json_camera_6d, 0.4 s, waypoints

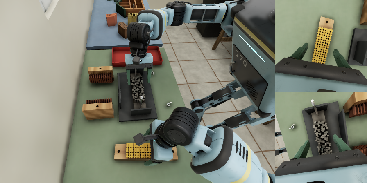R 6 -50 657, 1 82 57, -99 8 -10, 79. L 35 203 506, -34 57 75, 0 -80 61, 85. Base. Camera 596, 4 -60 -80
{"right": {"position": [0.006, -0.050, 0.657], "rotation": [0.129, 0.564, -0.816, -0.992, 0.079, -0.101], "gripper": 0.079}, "left": {"position": [0.035, 0.203, 0.506], "rotation": [-0.939, -0.207, -0.275, -0.002, -0.796, 0.606], "gripper": 0.085}, "base": [0.000, 0.000, 0.000]}

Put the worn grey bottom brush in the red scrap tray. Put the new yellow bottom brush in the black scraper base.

{"right": {"position": [0.000, -0.016, 0.706], "rotation": [0.112, 0.571, -0.813, -0.994, 0.056, -0.097], "gripper": 0.074}, "left": {"position": [0.034, 0.227, 0.544], "rotation": [-0.942, -0.202, -0.268, -0.002, -0.794, 0.607], "gripper": 0.074}, "base": [0.000, 0.000, 0.000]}
